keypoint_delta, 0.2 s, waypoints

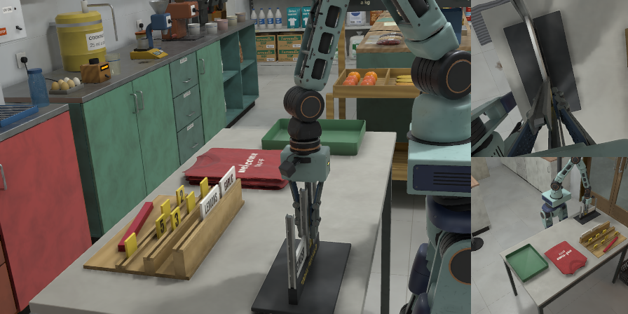R 117 575 1143, 0 100 -1, -95 0 31, 13. Base. Camera 1498, -2 33 94, 100 7 0

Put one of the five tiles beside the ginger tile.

R500500500514500496486500504
